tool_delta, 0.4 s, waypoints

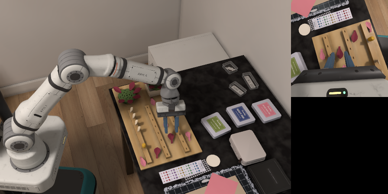R 85 1199 839, 4 91 -41, -100 0 -10, 31. Base. Camera 1258, -1 76 65, 100 2 0

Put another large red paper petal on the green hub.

R491500506501517500500 B499500500
